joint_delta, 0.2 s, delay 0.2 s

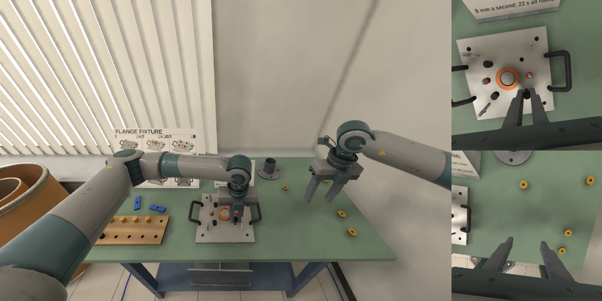R joints 79 63 -72 124 -89 100 -120, 488 -338 297, 0 0 -100, 0 -100 0, 66. L joints 78 12 -89 112 79 -93 100, 467 -41 198, 0 0 -100, 1 -100 0, 16. Torso joints 716. Base. Head 0 35. Camera 144 -2 757, 81 0 -58, 0 -100 0

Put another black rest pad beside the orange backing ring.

R500501500500500499499500 L495501496500491504499484 B500500500
